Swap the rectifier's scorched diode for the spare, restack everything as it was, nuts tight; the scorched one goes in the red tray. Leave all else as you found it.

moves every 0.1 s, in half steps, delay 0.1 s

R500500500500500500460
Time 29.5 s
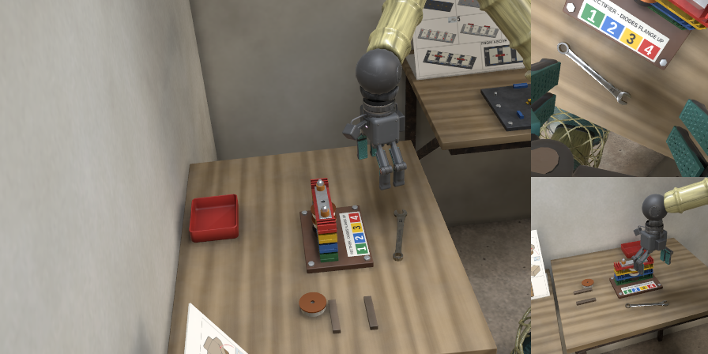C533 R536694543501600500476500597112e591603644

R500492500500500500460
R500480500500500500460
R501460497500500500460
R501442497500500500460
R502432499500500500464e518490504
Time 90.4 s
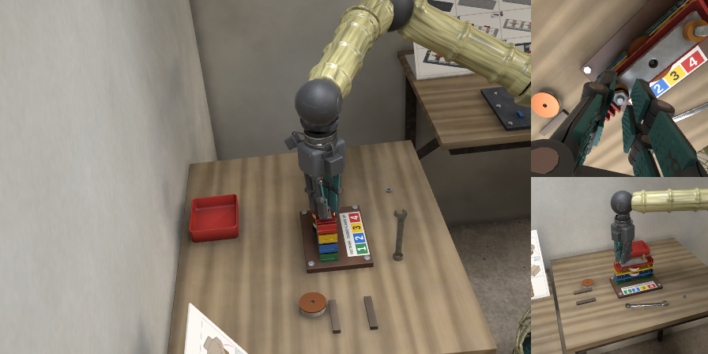C533 R505698524500600500584500554019e554639633

R502500499500500500481
hold
hold
R501498497
R501498497500480500500
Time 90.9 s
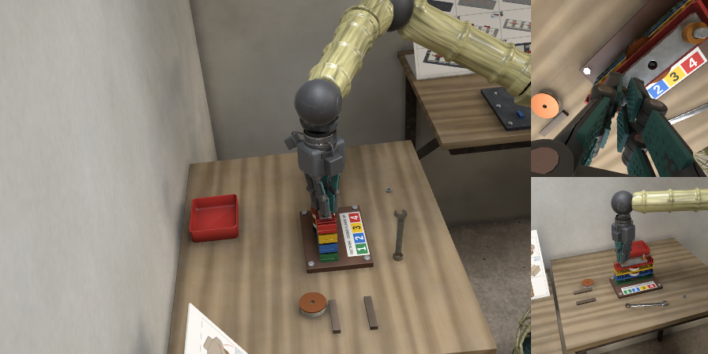C533 R505698524500600500584500554007e554639634

R501498497500438500500e492516501
R501498497502406499500e486528503
R501498497500396500500e484532504
R501498497500394500500e485532506
R501498497500394500500
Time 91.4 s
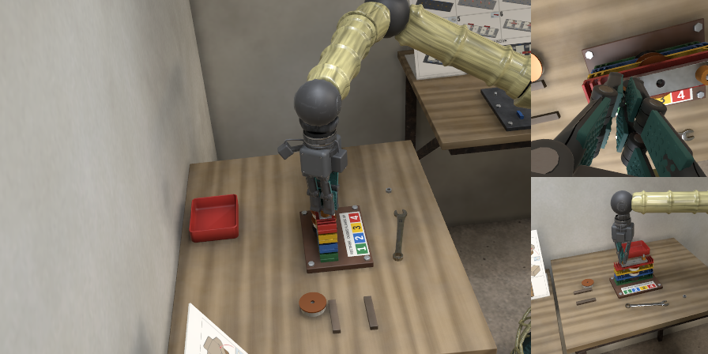C533 R505698524500600500539500592007e552644634

R501498497500394500500e489528504
R501498497500394500500e489530504
R502498499500394500500e488530502
R502498499501394502500
R501498497501394502500e490526502
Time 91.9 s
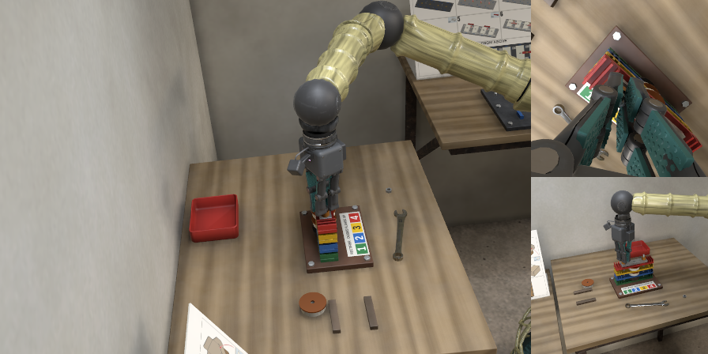C533 R505698524500600500444500583007e549652635

R501498497500396500500
R501498497500396500500e489526500
R501498497500396500500e489528500
R502498499500396500500e491526499
R502498499500394500500
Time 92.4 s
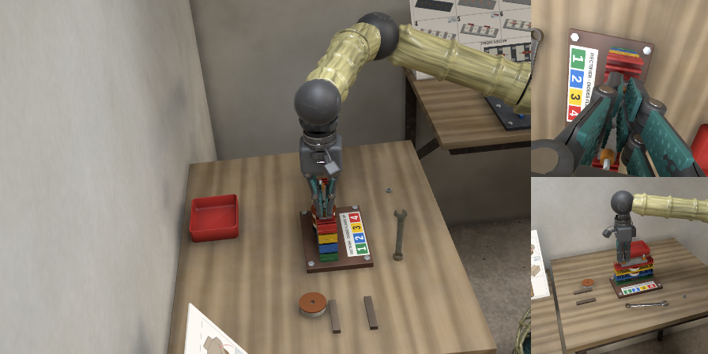C533 R505698524500600500400500499007e546658635

R502498499500394500500e493520498
R501498497501396502500e491524499
R501498497501396502500e491526499
R501498497500394500500
R502498499500394500500e495518498
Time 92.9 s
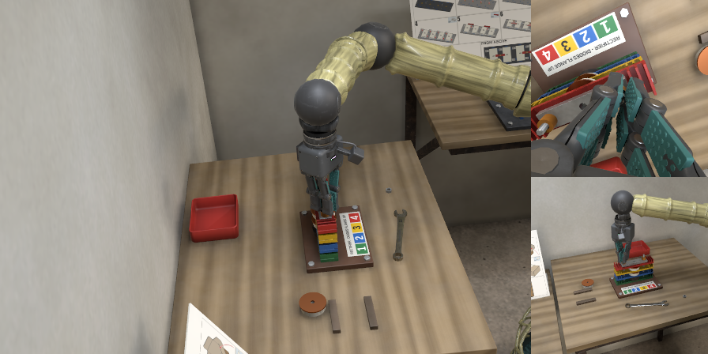C533 R505698524500600500446500416007e544664635

R502498499500396500500e493524498
R502498499500396500500
R502498499501396502500e495516498
R502498499501396502500
R502498499500396500500e495518498
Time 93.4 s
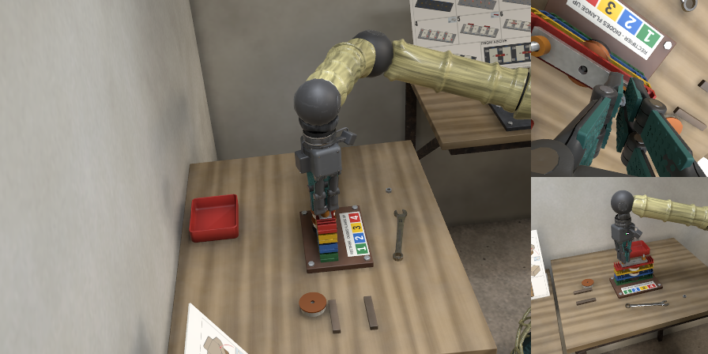C533 R505698524500600500541500409006e543669634

R502498499500404500500
R502498499500438500500e497510497
R502498499500476500500
hold
hold
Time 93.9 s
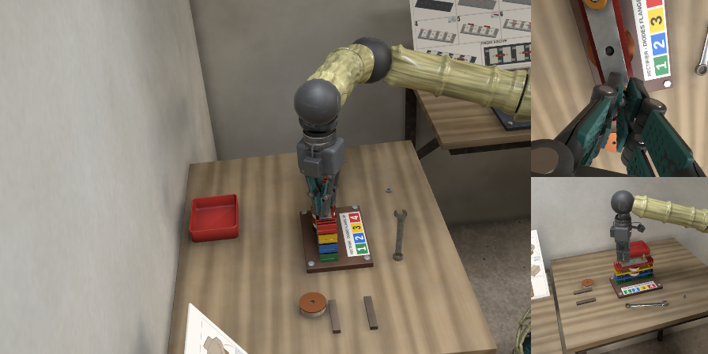C533 R505698524500600500589500454006e542672634

R502498499500500500512
hold
hold
hold
R499500498500506500500
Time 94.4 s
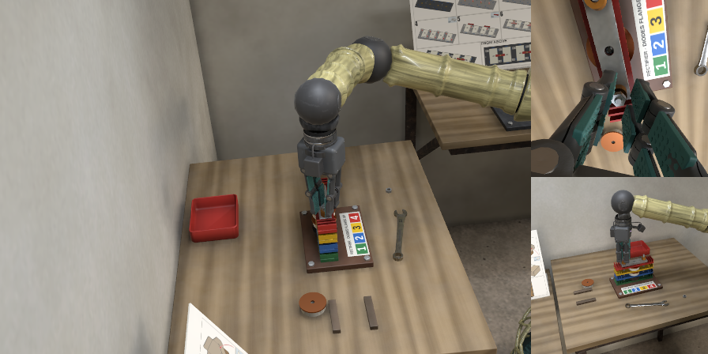C533 R505698524500600500589500455019e542672634

R499500498500540500500e500498500
R500500500500578500500
R500500500500596500500e505484502
R502498499500602500500e505486502
R502500499499604498500
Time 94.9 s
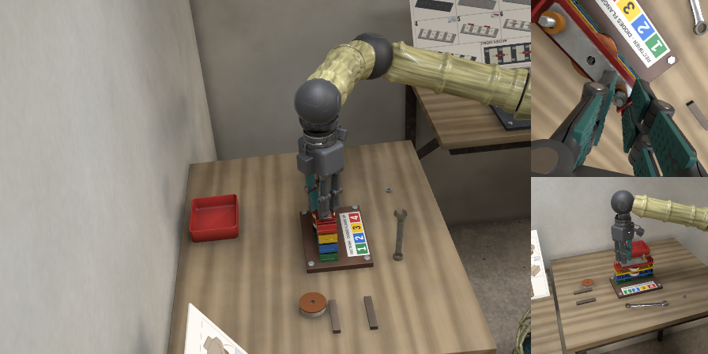C533 R505698524500600500549500413019e542670634

R500498500500606500500e506482504
R500498500500604500500
R499500498500604500500e505484502
R500500500498606501500
R502500499498604501500e506484504
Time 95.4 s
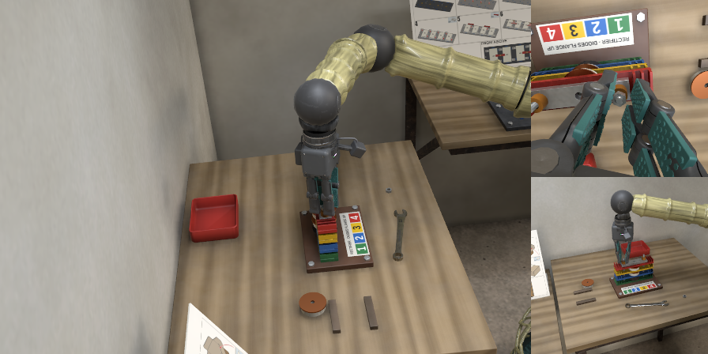C533 R505698524500600500454500411019e544665634

R502498499499604498500
R501498497499606498500e506480500
R500498500500606500500
R500500500500604500500e509478501
R502498499500604500500e507484502
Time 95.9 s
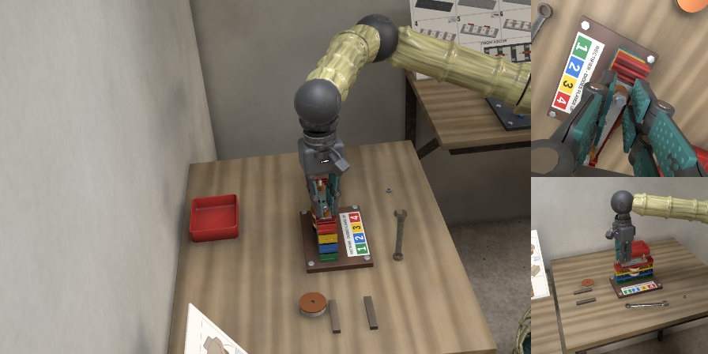C533 R505698524500600500400500490019e546659635

R500500500500604500500
R500498500498604501500e509476501
R502498499497606499500
R499500498499604498500e510476498
R499500498500604500500e509478497
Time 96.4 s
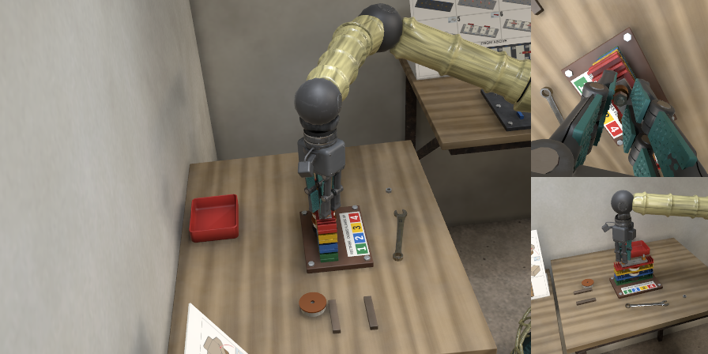C533 R505698524500600500437500578019e548653635

R502500499500604500500e510476498
R503498501500606500500e511474500
R500498500499606498500
R499500498497604499500e514472497
R500498500500604500500e514474497
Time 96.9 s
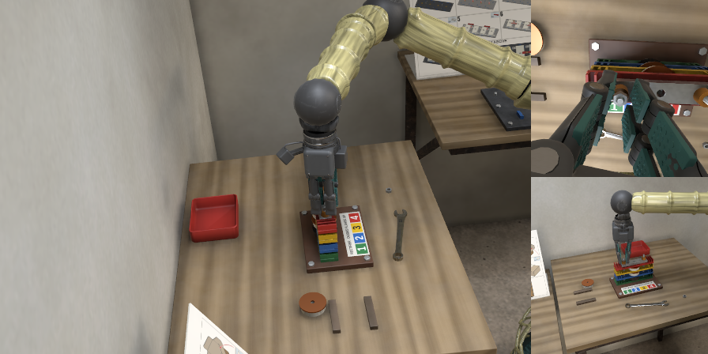C533 R505698524500600500531500595019e551645634

R500498500500604500500e513472495
R500498500500584500500
R502500499500544500500
hold
hold
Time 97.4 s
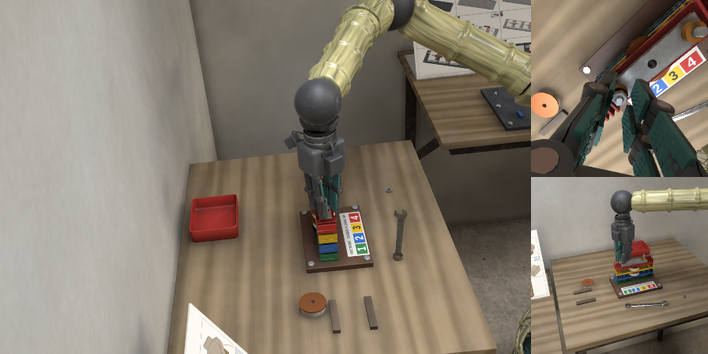C533 R505698524500600500584500554019e555639633

R500500500500500500481
hold
hold
hold
R501498497500494500500
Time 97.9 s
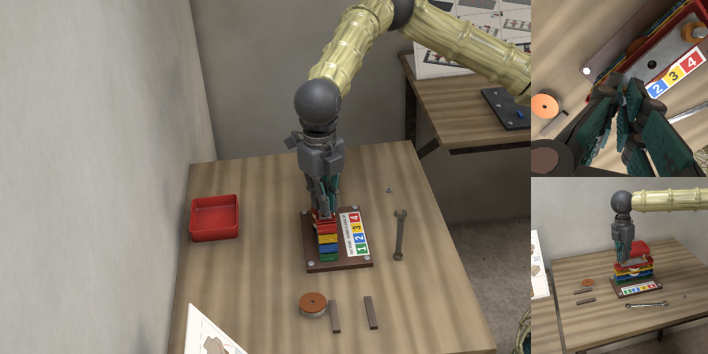C533 R505698524500600500584500554007e555639633

R501498497500460500500e491518505
R501498497500420500500
R502498499500398500500e486532507
R502498499500394500500
R502498499500396500500e487532505
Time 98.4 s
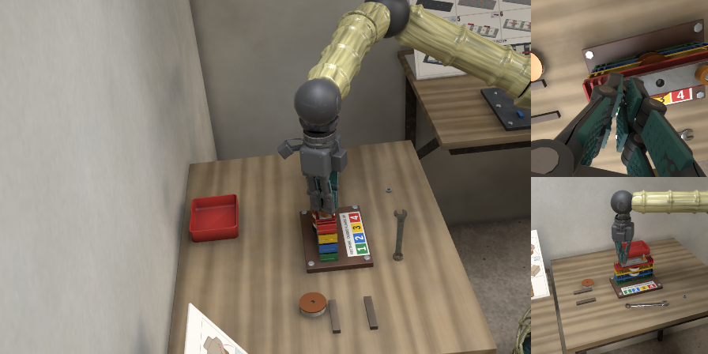C533 R505698524500600500539500592007e552643634

R501498497500396500500
R501498497500394500500e486532503
R501498497500394500500
R502498499500396500500e488528502
R502498499501396502500
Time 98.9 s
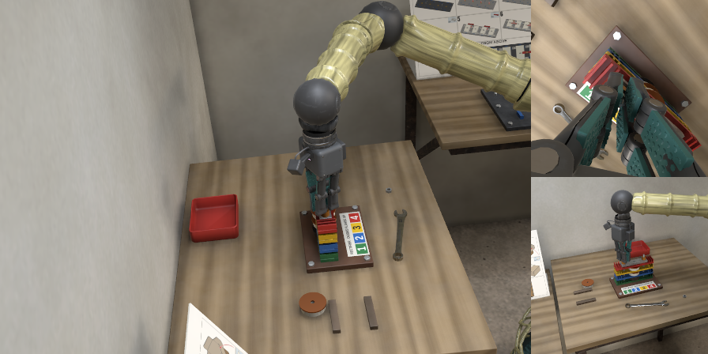C533 R505698524500600500444500583007e549651635

R502498499500394500500e490528502
R502498499500394500500
R501498497500396500500e492524501
R502498499501396502500e491524499
R502498499500396500500e492526501
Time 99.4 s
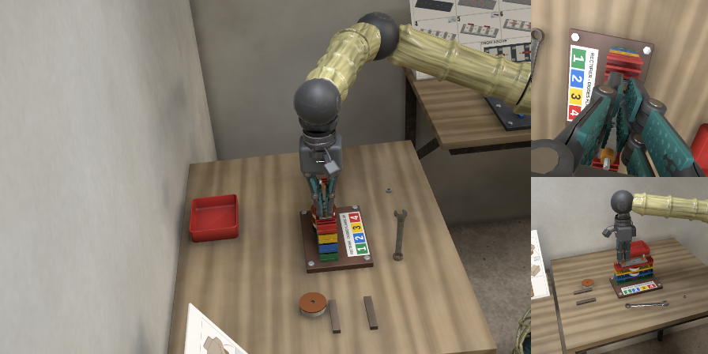C533 R505698524500600500400500499007e546658635

R502498499500394500500
R502498499500394500500e493520498
R502498499500396500500e491526499
R502498499501396502500
R502498499501396502500e493520498
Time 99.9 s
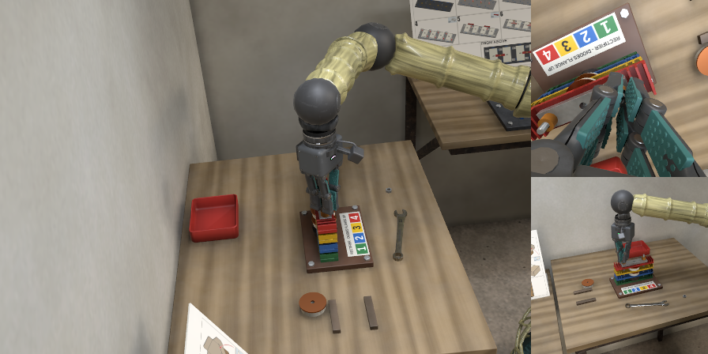C533 R505698524500600500446500416007e544664635

R502498499500396500500
R502498499500394500500e494518496
R502500499500394500500e494520496
R502500499500396500500e494518496
R502500499501396502500e494516496
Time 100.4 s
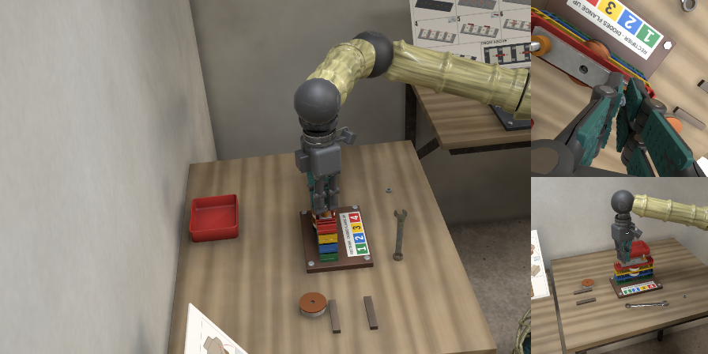C533 R505697524500600500541500409007e543669634

R502500499501398502500e494518496
R502500499500418500500
R502500499500458500500
hold
hold
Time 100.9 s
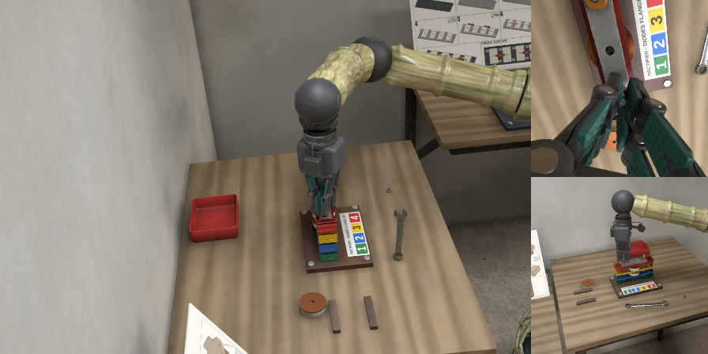C533 R505697524500600500589500455006e542672634

R502500499500502500512
hold
hold
hold
R499498498500504500500
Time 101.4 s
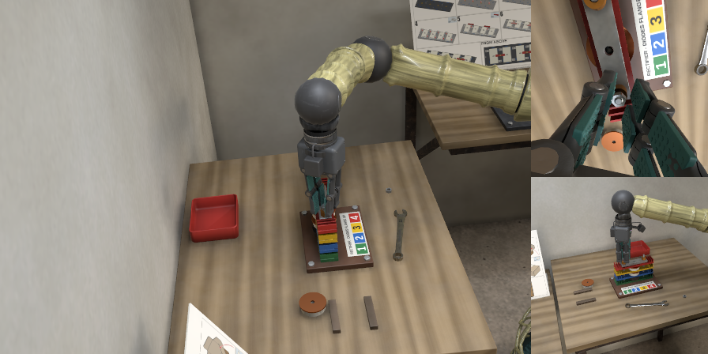C533 R505698524500600500589500454019e542672634

R499498498500538500500e499498498
R500500500500578500500
R500500500499598498500e503488501
R502498499499602498500
R500500500500604500500e504484500
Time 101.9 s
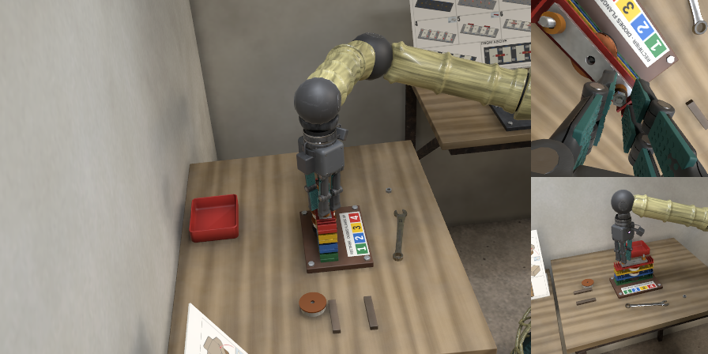C533 R505697524500600500549500413019e542670634

R500498500500604500500
R502498499499604498500e505484502
R502498499500606500500e505486502
R500500500500606500500
R499498498500604500500e507480502
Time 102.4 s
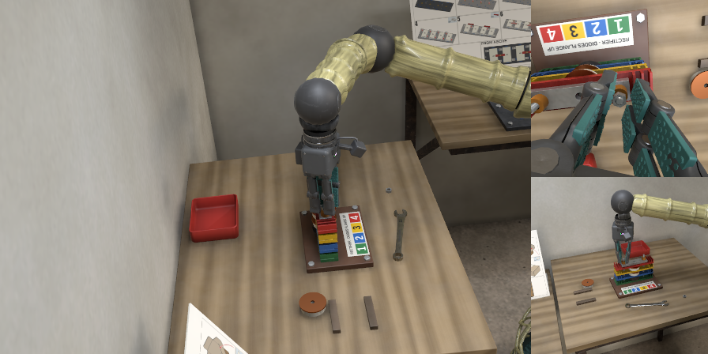C533 R505697524500600500454500411019e544665634

R500498500500604500500
R502500499500604500500e507480502
R502500499498604501500
R499498498497604499500e507482502
R500498500499606498500e506482500
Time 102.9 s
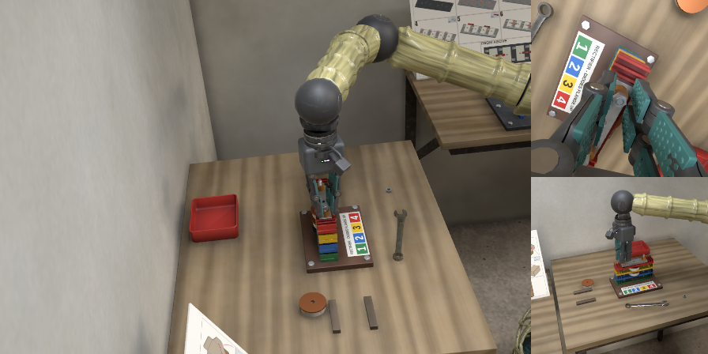C533 R505697524500600500401500489019e546659635

R500500500500606500500e506480500
R502498499500604500500
R502498499500604500500e511476500
R499500498500604500500
R500500500499604498500e508480499
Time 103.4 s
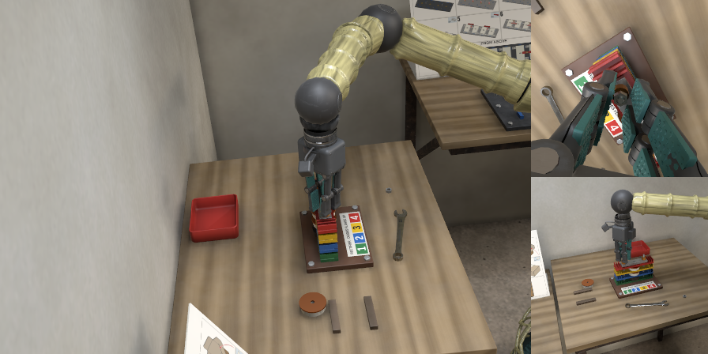C533 R505697524500600500437500578019e548653635

R502496499497606499500
R500498500498606501500e511474500
R500500500500604500500
R500500500500604500500e511474496
R500498500500606500500
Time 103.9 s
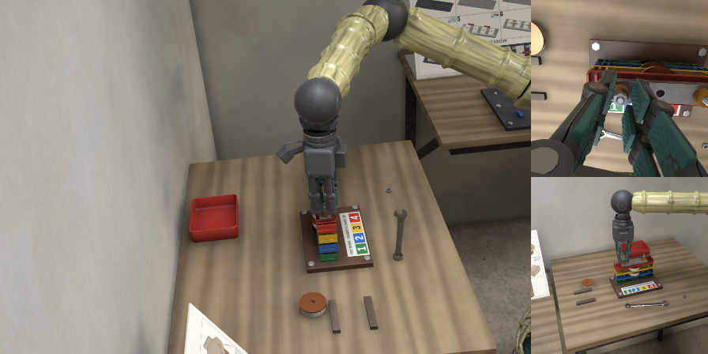C533 R505697524500600500531500595019e551646634

R502498499497604499500e513472495
R502498499500584500500
R500500500500544500500
R499500498
R500500500
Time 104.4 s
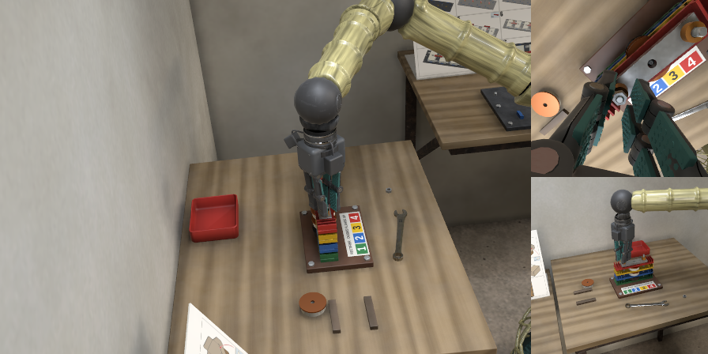C533 R505697524500600500584500554019e555639633

hold
R502498499500500500481
hold
R500500500
hold
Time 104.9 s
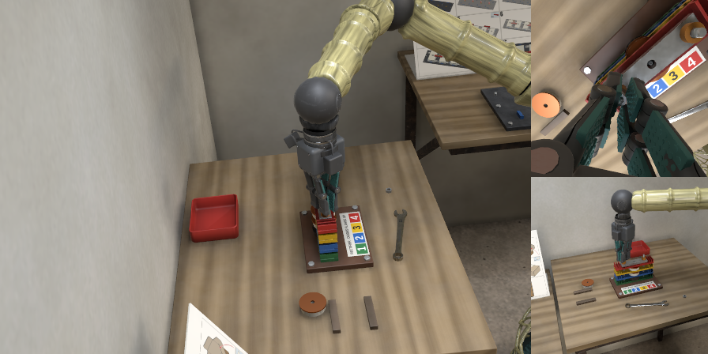C533 R505697524500600500584500554008e555639633

hold
hold
R501500497500480500500e494512502
R501500497500436500500e489524504
R501500497500404500500e485530506
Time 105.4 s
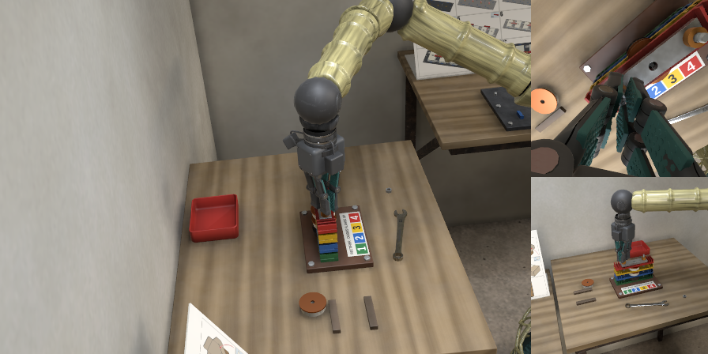C533 R505697524500600500577500564007e554640633

R501500497500394500500e485532506
R501498497500392500500e486532503
R501498497500394500500e486532503
R502498499501396502500
R502498499501398502500e488526502
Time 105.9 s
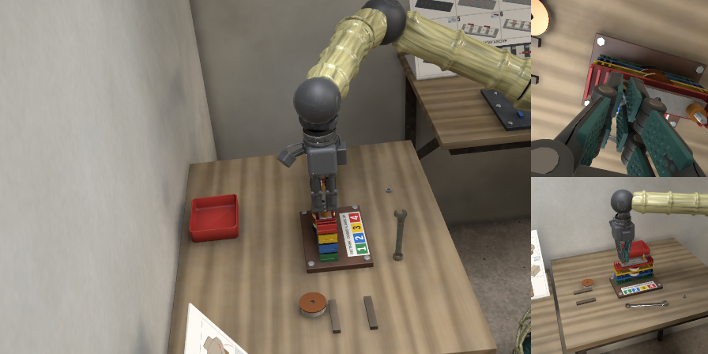C533 R505697524500600500489500599007e550648635

R501498497500398500500
R501498497500396500500e489528500
R501498497500398500500
R501498497500398500500e489526500
R502498499500398500500
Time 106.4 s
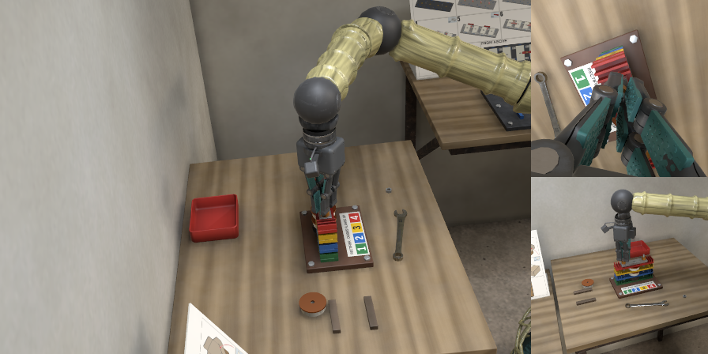C533 R505697524500600500412500548007e548654635

R502498499500396500500e491524499
R502496499501398502500e491526499
R501496497500398500500
R501496497500398500500e493518498
R501496497501398502500e491524499
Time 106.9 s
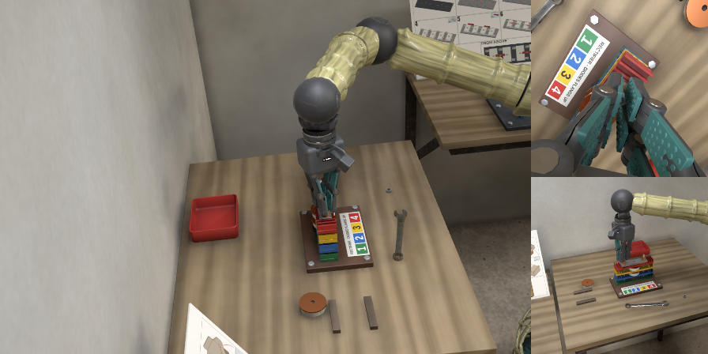C533 R505697524500600500411500455007e546660635

R502496499501398502500
R502496499500398500500e493522498
R502496499500398500500
R502496499500398500500e495518498
R502496499501398502500
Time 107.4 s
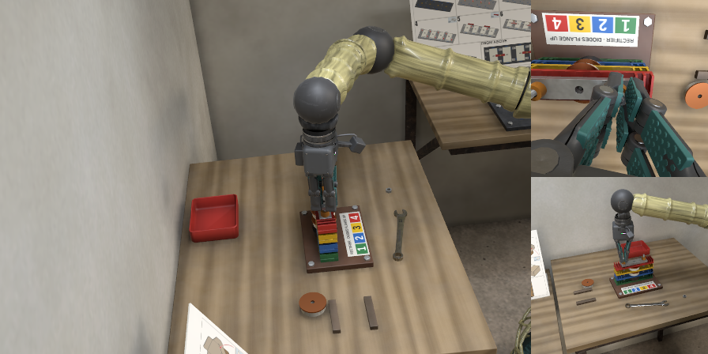C533 R505697524500600500487500401007e544666634

R502496499500398500500e495518498
R502496499500398500500e492524496
R499502498500418500500
R499502498500458500500
R502500499
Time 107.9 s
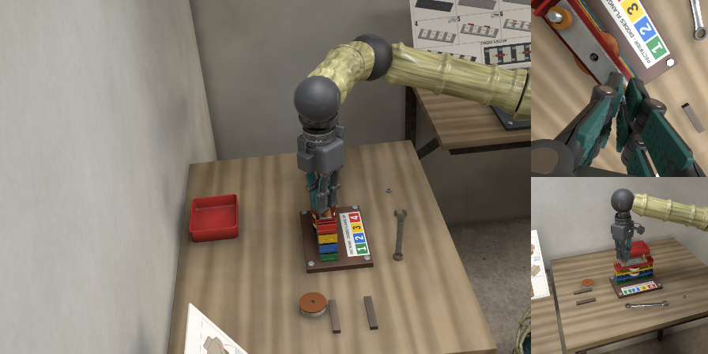C533 R505696524500600500565500424007e542670634

hold
hold
R502484499e506476498
R506468493500504500500e514448497
R529464474500516500500e519424489
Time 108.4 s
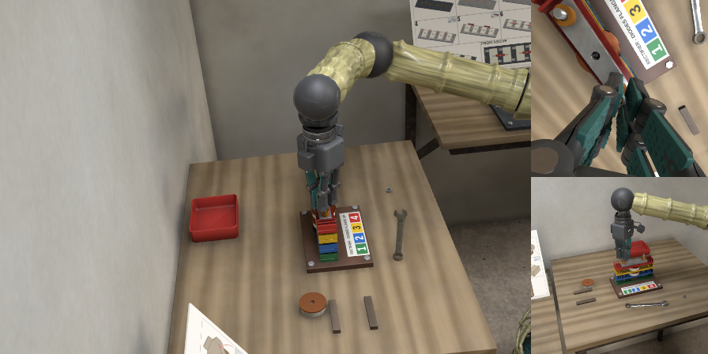C533 R505694524500600500566500425007e543669634

R552474455500532500500e516434479
R565504446500544500500e506464475
R567536444500550500500e497490474
R560562448499552498500e493502475
R557576451499552498500e491510476
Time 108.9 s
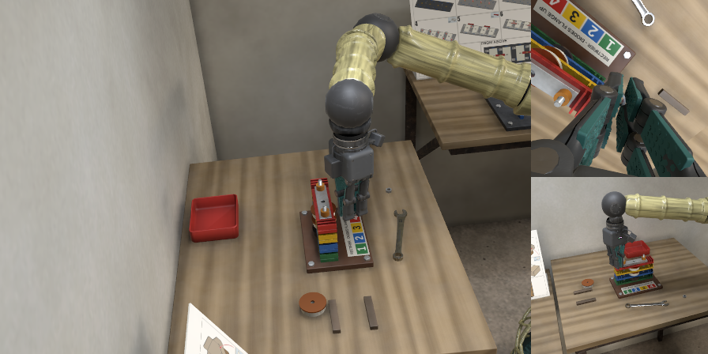C533 R520696512499600500535501406007e545656628

R556582454499550498500e488514474
R556582454498548501500e488514473
R554580455498548501500e488514468
R549576459499546498500e489514466
R533562473499532498500e491516476
